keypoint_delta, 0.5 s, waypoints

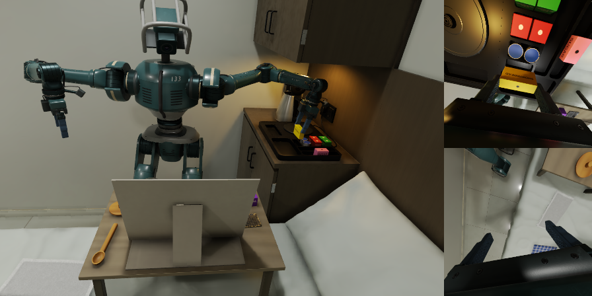R -573 437 946, 0 100 0, 60 0 -80, 110. L 410 474 1213, -20 98 0, 11 3 -99, 71. Base. Camera 1494, 3 45 89, 100 -7 0

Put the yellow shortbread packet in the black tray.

R499500500500501500500501500 L500530500499500504501500496
